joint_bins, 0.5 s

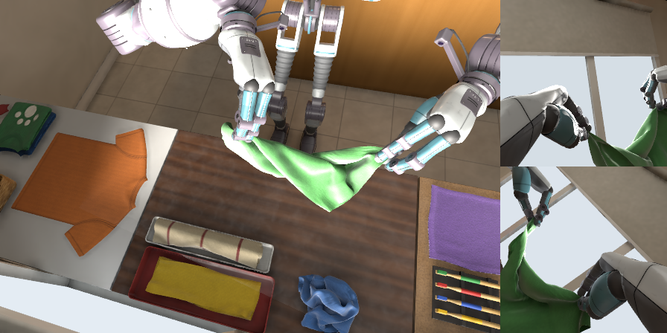R joints 115 32 -59 111 38 -80 32, 803 -8 1321, 60 -8 -79, 71 50 49, 0, tips 20 48 152, 29 67 154, 6 68 153. L joints 140 71 -98 110 75 -23 52, 793 254 1310, 46 -57 -68, -80 5 -59, 0, tips 19 -53 152, 32 -62 155, 6 -59 153. Torso joints 434. Base. Camera 1101 118 1812, -42 -17 -89, -26 96 -7

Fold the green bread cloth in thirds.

127 129 132 128 133 129 130 73 128 122 128 129 131 127 128 135 129 129 127 128 126 136 127 118 0 128 128 128 128 128 128 128 128 128 128 128 128 128
